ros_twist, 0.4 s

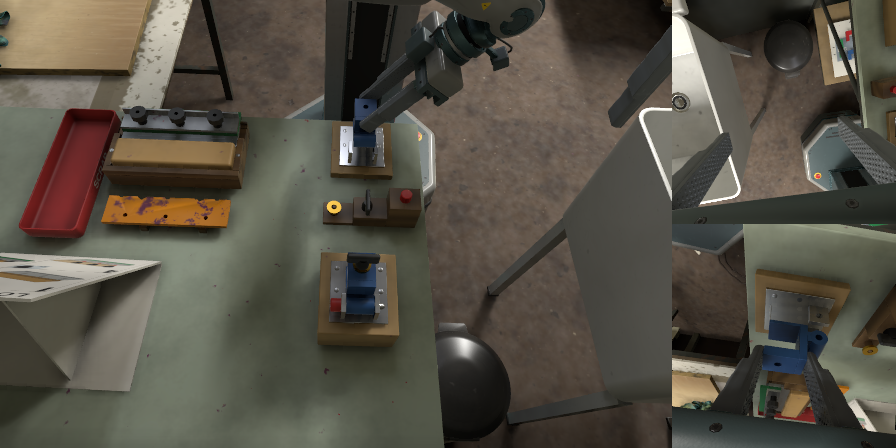R 418 2 899, 4 -60 -80, 100 7 0, 48. L 572 337 1095, 0 0 -100, 0 -100 0, 128. Base. Camera 938 -27 1451, -48 -1 -88, -9 100 4

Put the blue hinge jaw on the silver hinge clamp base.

right_twist: {linear: {x: 0.000, y: 0.001, z: -0.024}, angular: {x: 0.00, y: 0.00, z: 0.00}}
right_gripper: {position: 0.038}
left_twist: {linear: {x: 0.000, y: 0.000, z: 0.000}, angular: {x: 0.00, y: 0.00, z: 0.00}}
left_gripper: {position: 0.128}
cmd_vel: {linear: {x: 0.000, y: 0.000}, angular: {z: 0.000}}
